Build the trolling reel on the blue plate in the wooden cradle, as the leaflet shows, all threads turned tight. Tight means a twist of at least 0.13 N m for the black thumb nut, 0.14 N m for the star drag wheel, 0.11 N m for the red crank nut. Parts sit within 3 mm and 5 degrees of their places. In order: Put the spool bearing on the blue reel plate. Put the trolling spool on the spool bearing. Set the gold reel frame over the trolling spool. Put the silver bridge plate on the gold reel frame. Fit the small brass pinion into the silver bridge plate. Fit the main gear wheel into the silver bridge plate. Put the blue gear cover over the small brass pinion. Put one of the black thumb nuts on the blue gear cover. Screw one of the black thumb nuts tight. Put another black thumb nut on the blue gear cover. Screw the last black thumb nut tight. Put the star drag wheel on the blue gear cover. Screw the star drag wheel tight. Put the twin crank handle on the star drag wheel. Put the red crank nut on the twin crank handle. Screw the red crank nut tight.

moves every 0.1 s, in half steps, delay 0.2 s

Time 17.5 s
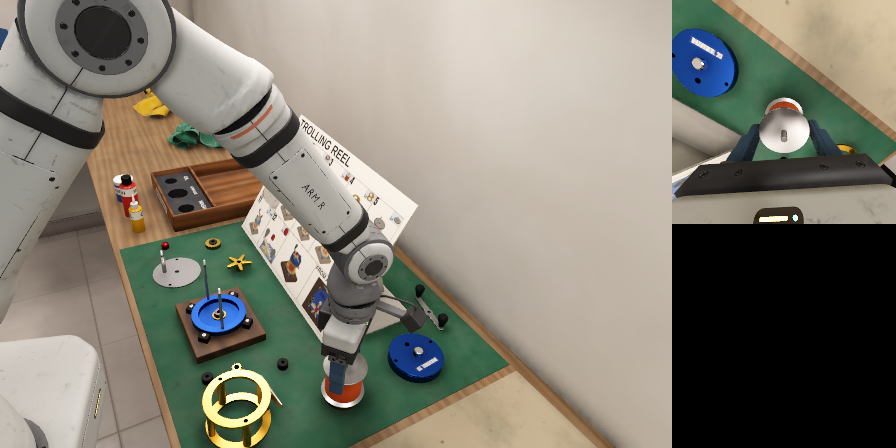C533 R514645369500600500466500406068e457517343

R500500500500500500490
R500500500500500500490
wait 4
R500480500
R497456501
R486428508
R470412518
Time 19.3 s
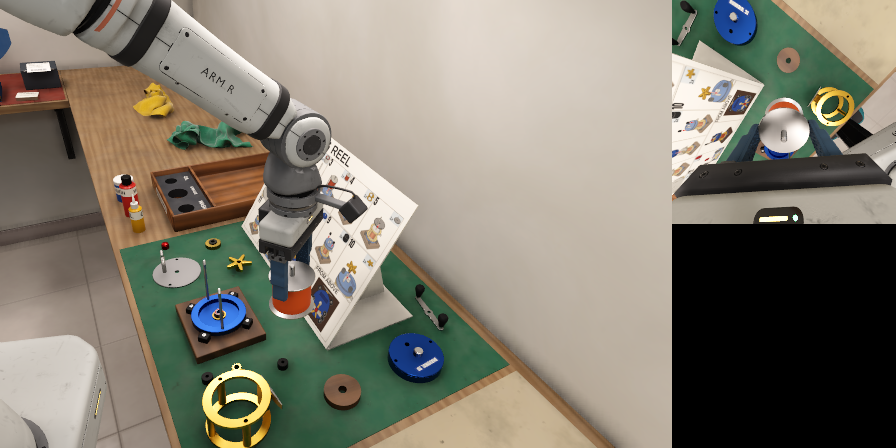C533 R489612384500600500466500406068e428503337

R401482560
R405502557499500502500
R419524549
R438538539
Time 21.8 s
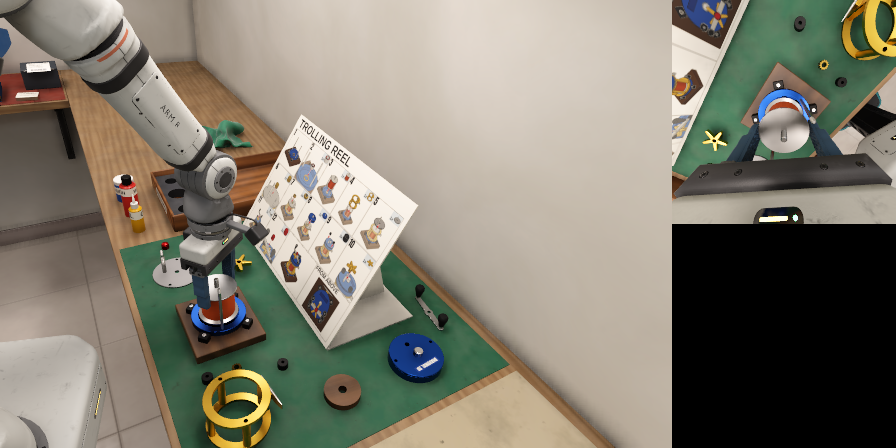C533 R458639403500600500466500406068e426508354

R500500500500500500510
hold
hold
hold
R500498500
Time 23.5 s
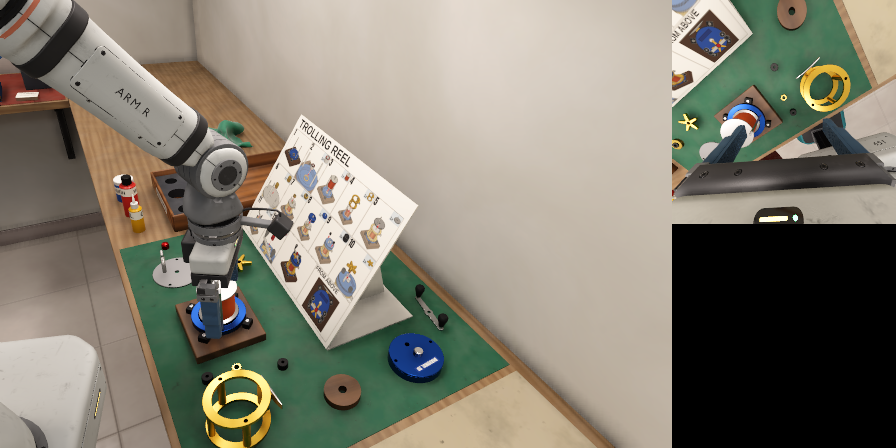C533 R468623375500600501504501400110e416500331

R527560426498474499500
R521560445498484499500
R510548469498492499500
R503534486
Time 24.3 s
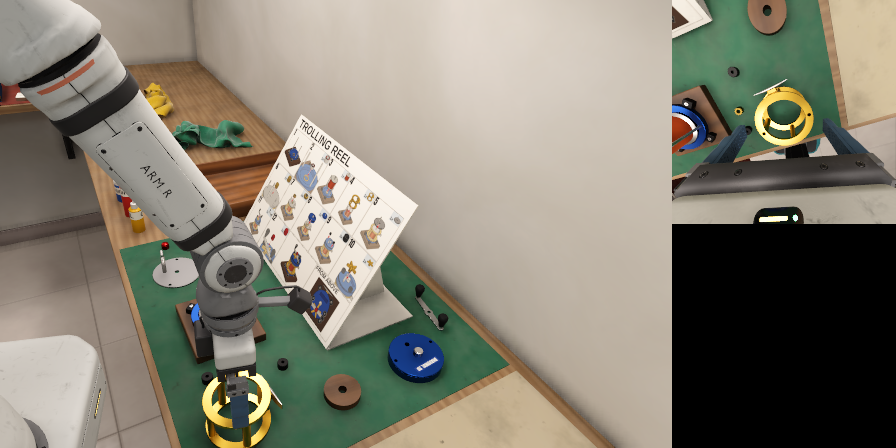C533 R475639355500600500528500404110e428503332

hold
R500518500
R502536501
R502542501
R500534500500502500494
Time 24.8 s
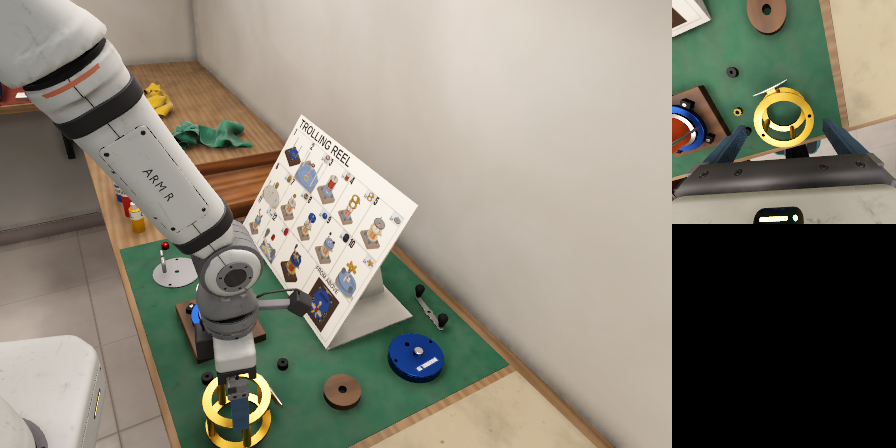C533 R475641354500600500528500404110e430503332

R498520499
R500508500500500500500
R500502500
hold
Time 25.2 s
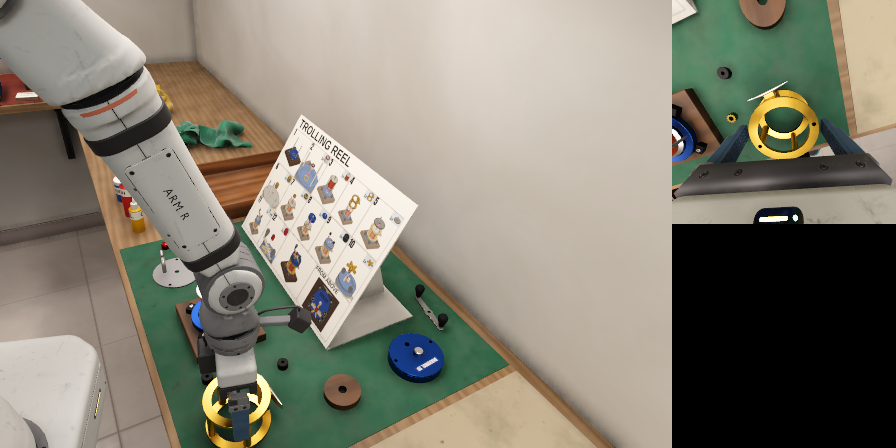C533 R475647355500600500528500404104e436506336

R500500500500500500460
R500500500500500500460
R500500500500500500460
R500500500500500500490
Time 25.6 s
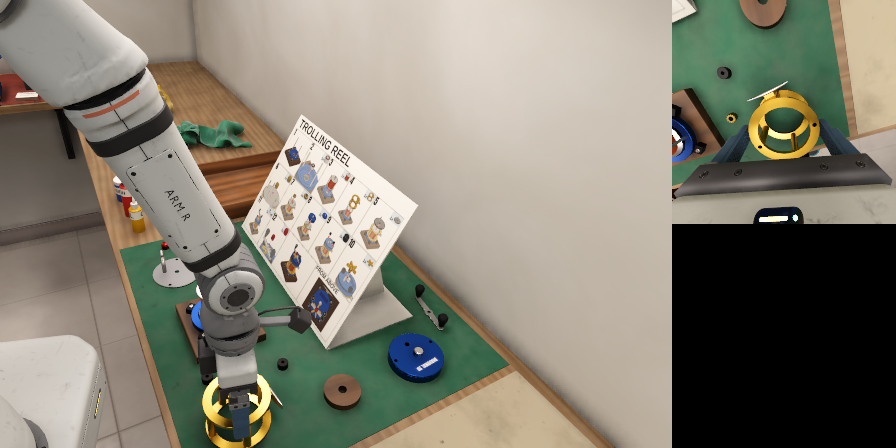C533 R475647355500600500528500404095e437506336

R500500500500500500490
R500500500500500500490
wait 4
R500480500
R498456504
R493424517500502500500
R487406532
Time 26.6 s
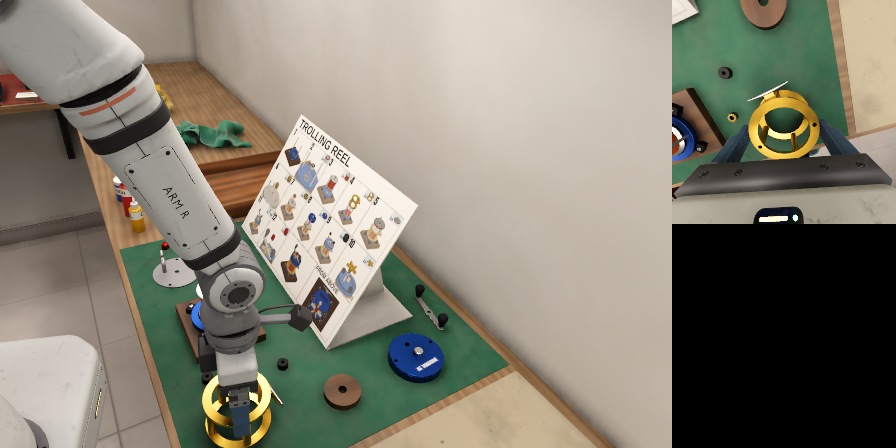C533 R475644355500600500528500404095e433504334

R483398552500504500500
R477402567500506500500
R472412580500508500500
R467420589500508500500
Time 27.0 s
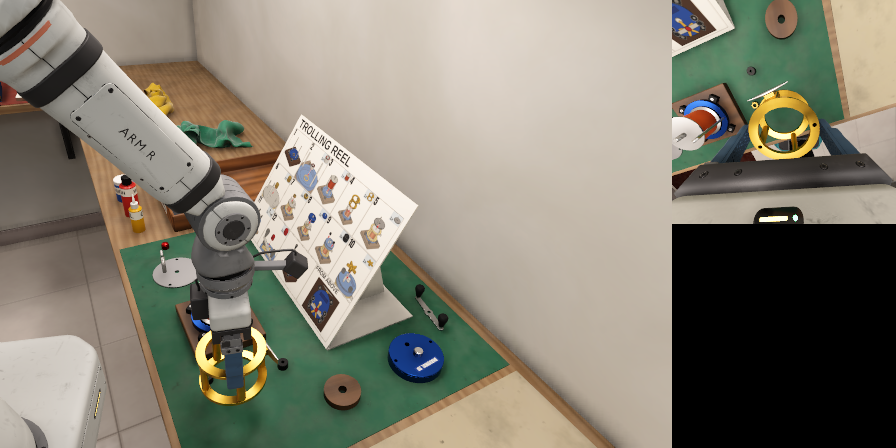C533 R472624364500600499525499403095e416500328

R465430597502508501500
R463440601502506501500
R463460601502506501500
R464482599
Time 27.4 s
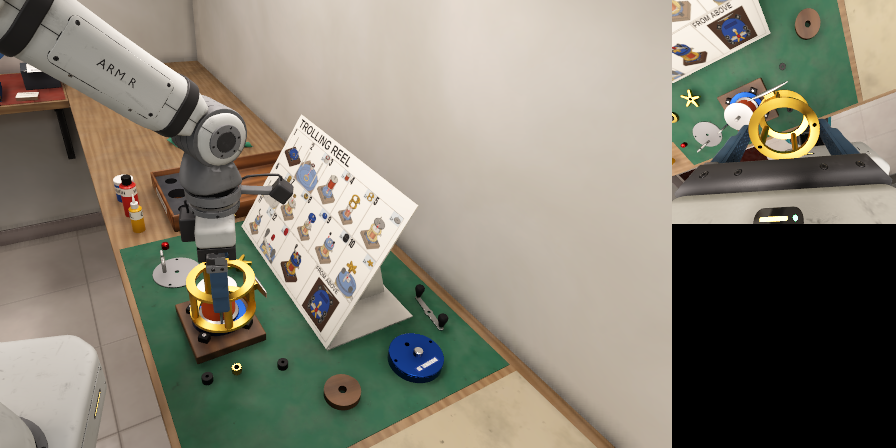C533 R466611380500600499520499402095e411500326

R469508586502504501500
R477526567
R487534541
R494530519
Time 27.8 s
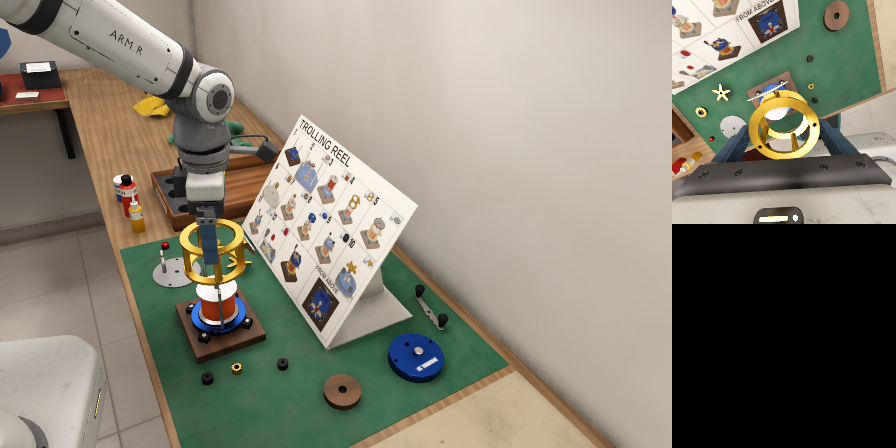C533 R459608399500600500517500402095e413500332

R499518506500500500500
R499506502
hold
hold
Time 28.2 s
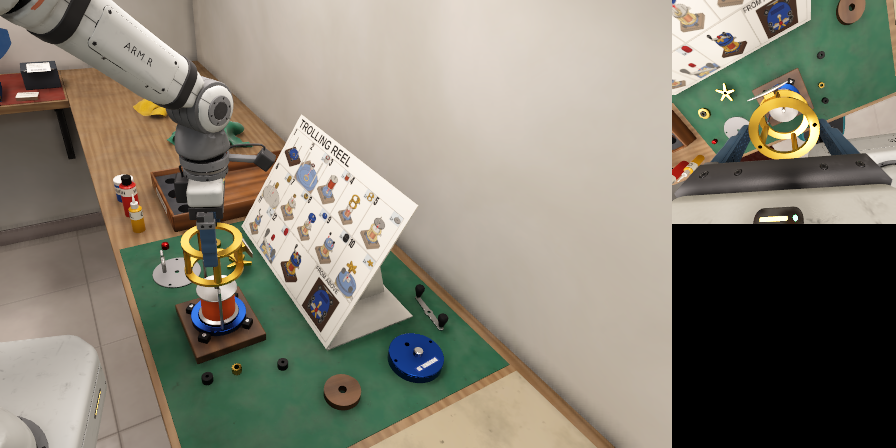C533 R458613403500600500517500402095e416502338

hold
R500504500
R500510500
R500514500
R500512500
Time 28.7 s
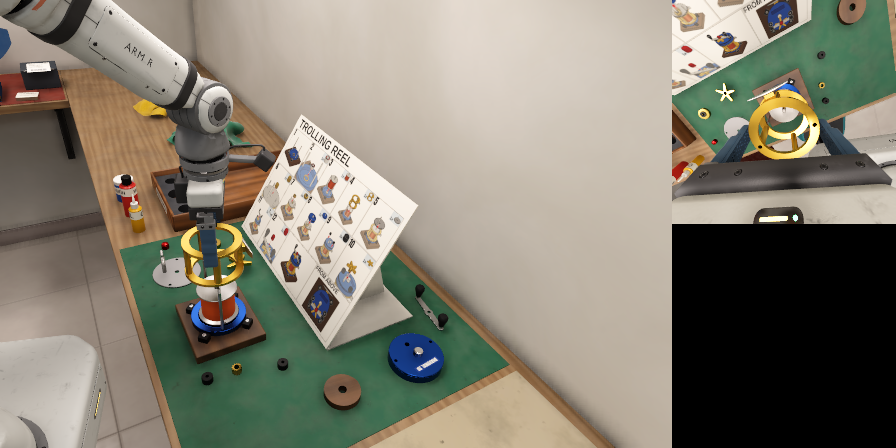C533 R458614403500600500517500402095e417502339

R500516500
R500522500
R500534500
R500544500
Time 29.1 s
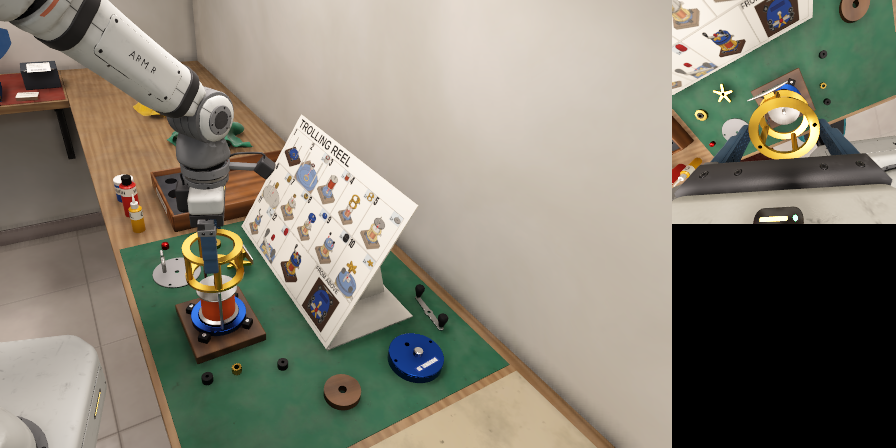C533 R458617403500600500517500402095e418502340

R500558500
R500566500
R500564500
R500552500
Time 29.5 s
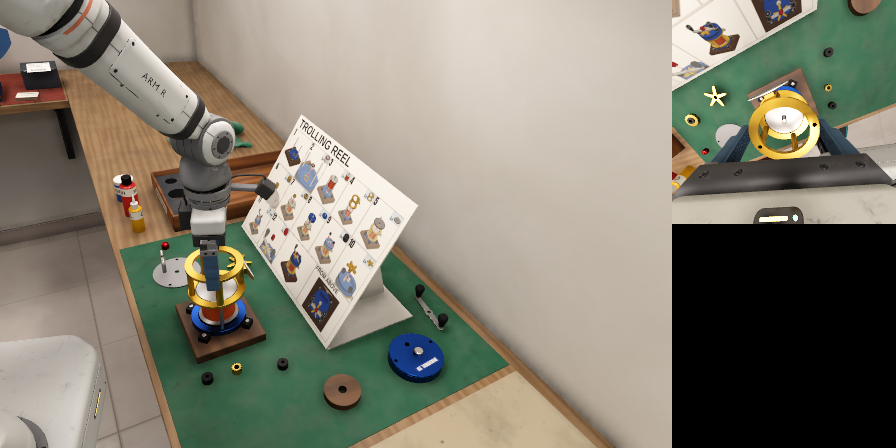C533 R458628403500600500517500402095e421504345

R500534500
R498522499
R498514499
R500510500
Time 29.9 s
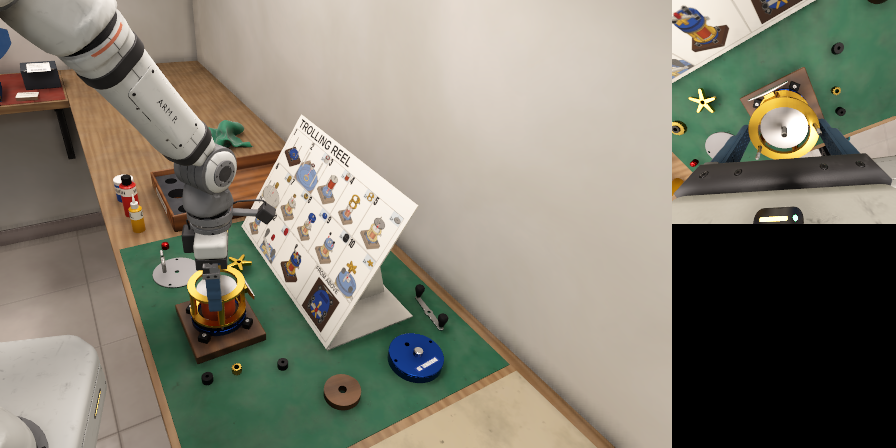C533 R458637403500600500517500402095e425507352

hold
hold
R500502500500500500510
R500502500500500500509
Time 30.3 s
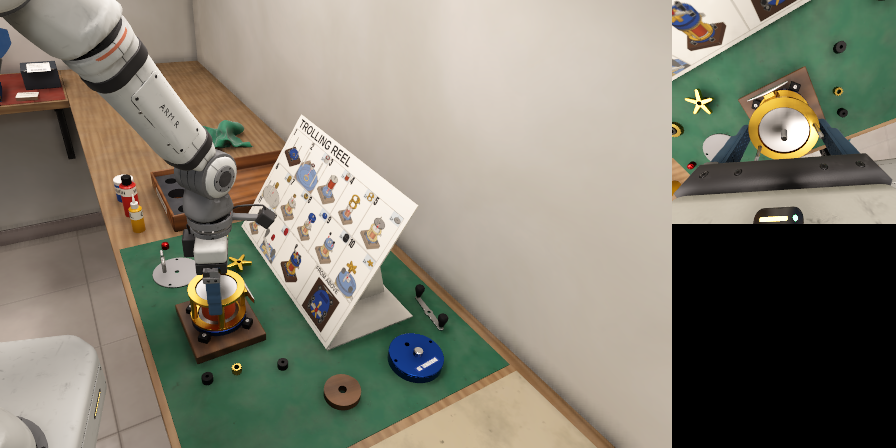C533 R458639403500600500517500402095e426508354

hold
hold
R500496500
R500480500
R500460500
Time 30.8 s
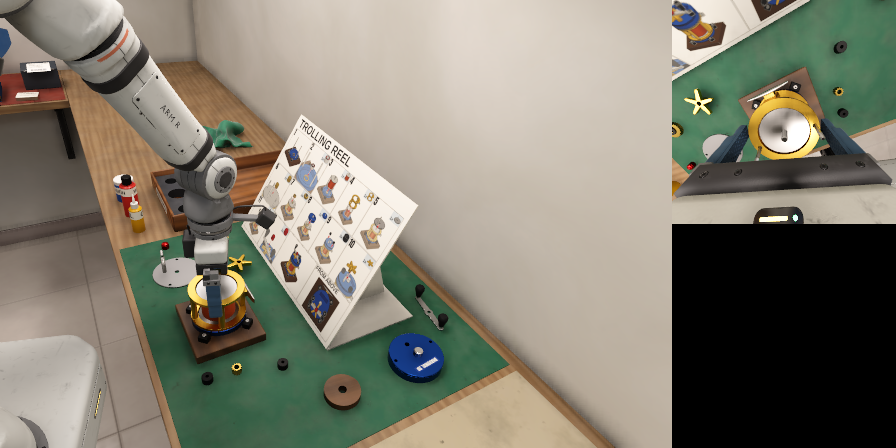C533 R458639403500600500517500402104e426508354

R499438497
R497426501500500500460
R490428510500498500460
R478438524500496500460
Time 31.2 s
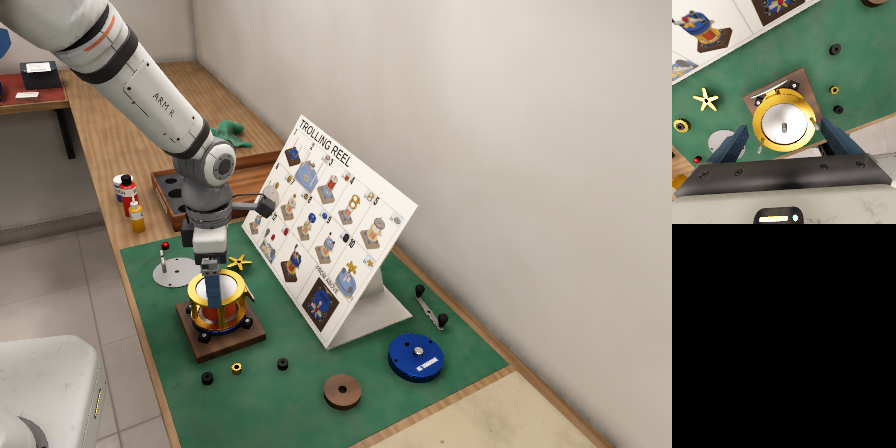C533 R458632403500600500517500402104e423505349

R456452542500492500460
R438464560500488500460
R425484571500484500460
R422506576499480502463
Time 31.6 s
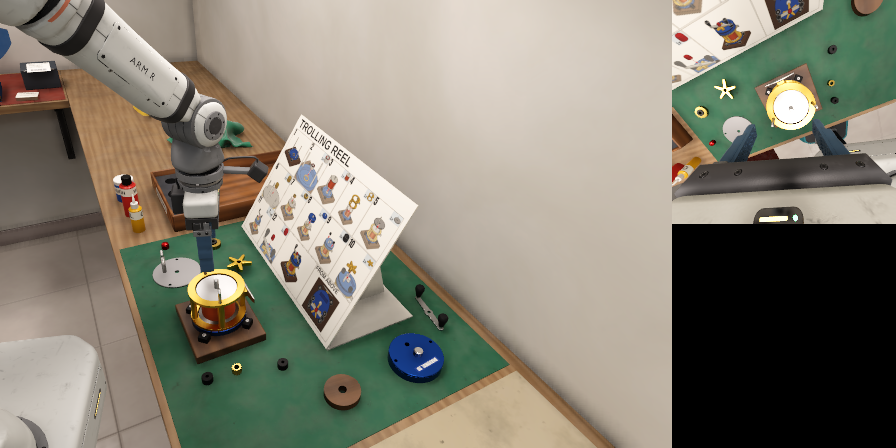C533 R452618409500600500521500402071e416503344

R421526578499478502500
R420544575500478500500
R424558568502480501500
R433568559502484501500
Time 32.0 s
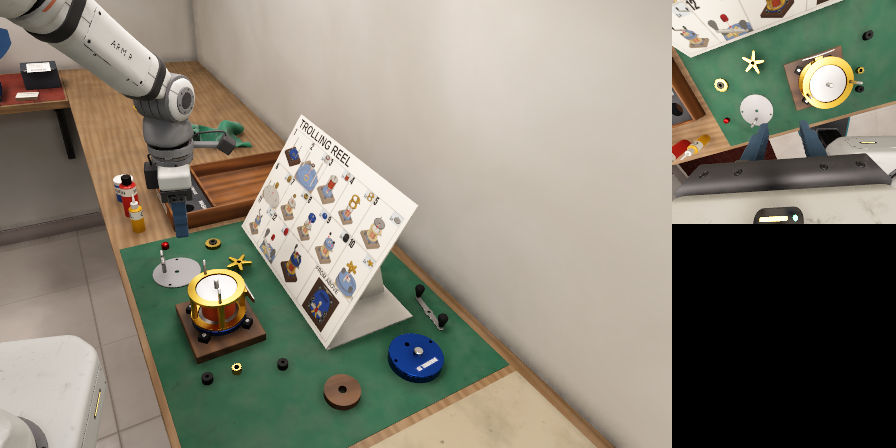C533 R436620424500600499534499406035e414506355

R452570547502488501500
R467566532
R481550517
R492534507
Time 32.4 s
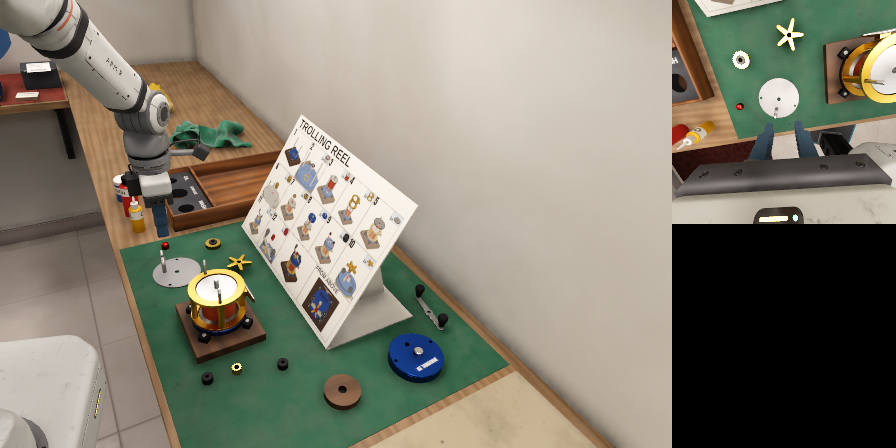C533 R424633435501600499544499410029e412512369

R499516502500498500500
R500506500
hold
hold
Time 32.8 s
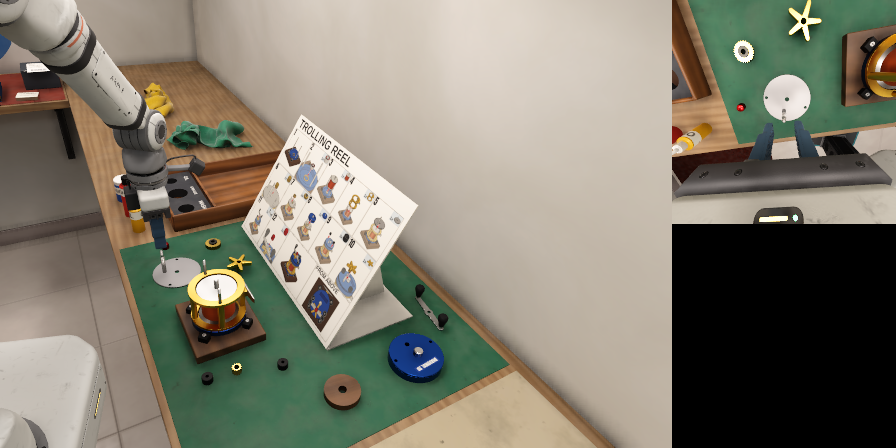C533 R422639437500600500544499410029e412514372

hold
R500518500
R500538500
R500558500
R500562500
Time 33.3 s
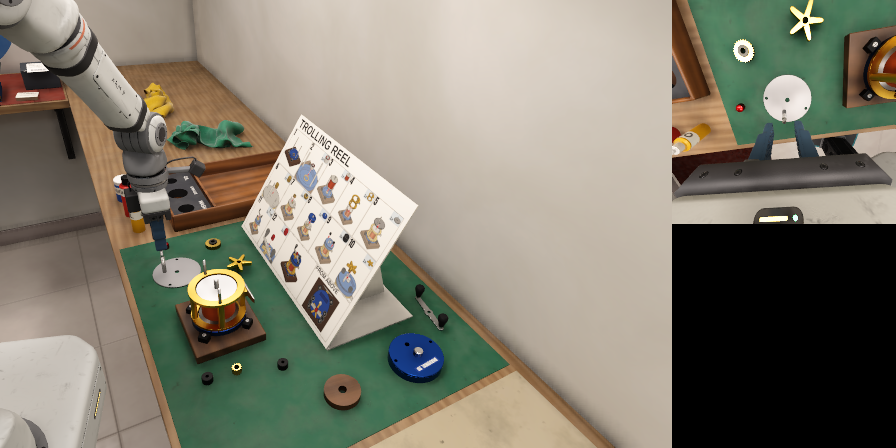C533 R422642437501600500545499411029e412515373

R500552500
R500534500502500501487
R500518500
R501508498
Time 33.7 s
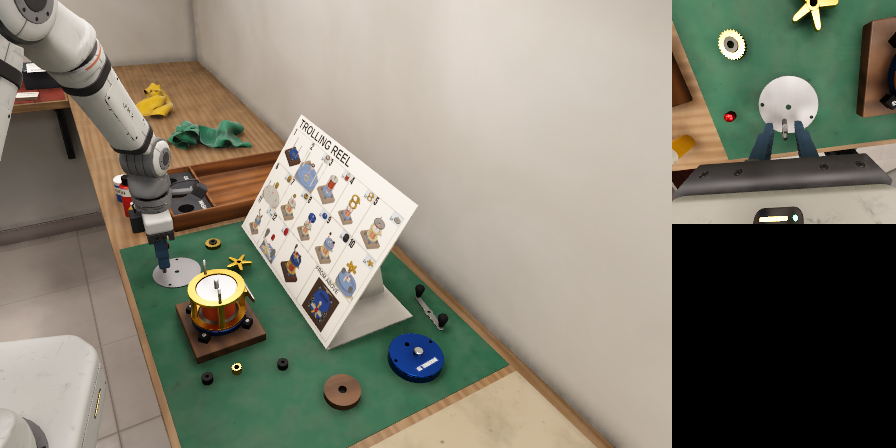C533 R422653437500600500545500411029e413521381

hold
hold
R500500500500500500484
hold
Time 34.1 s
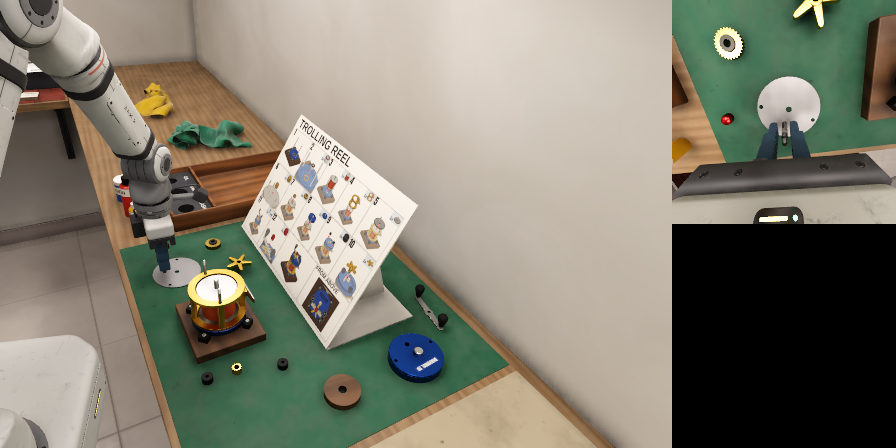C533 R422655437500600500545500411016e414521382

hold
hold
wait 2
R501480498
R502456496500498500500
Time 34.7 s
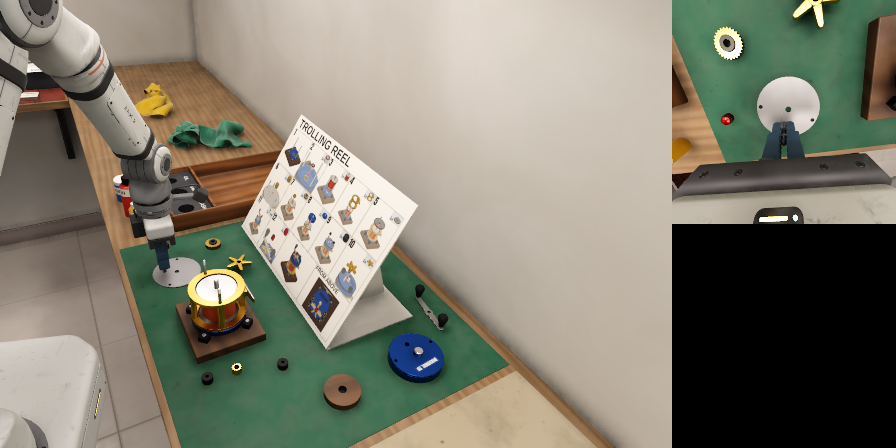C533 R422655437500600500545500411007e414521382

R509426487500494500500
R518406476500490500500
R533398461500484500500
R541400450498478499500
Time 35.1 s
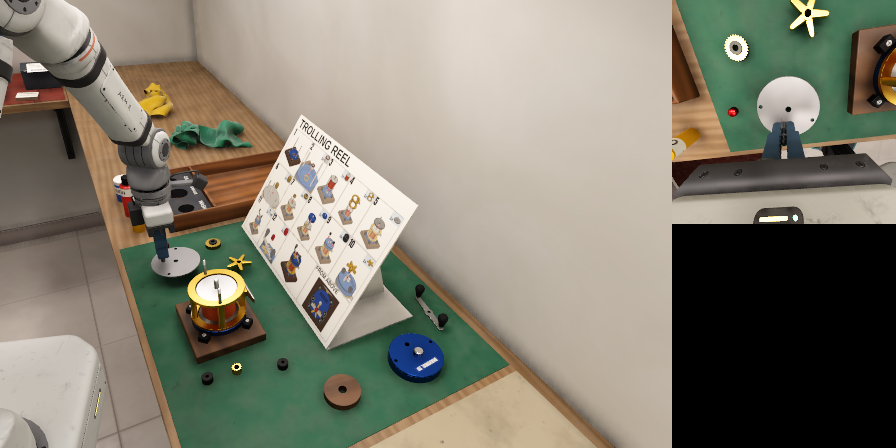C533 R424642435500600500548500412007e413515372

R549408440498474499500
R554416434498470499500
R560428428500470500500
R563442423500472500500
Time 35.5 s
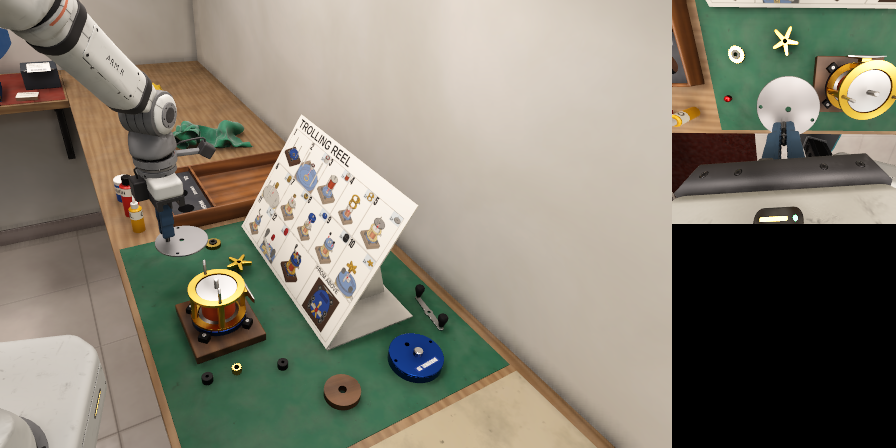C533 R432625425500600500560500420007e414507358

R566462420498478499500
R565482422498482499500
R557508433498488499500
R544526449498492499500
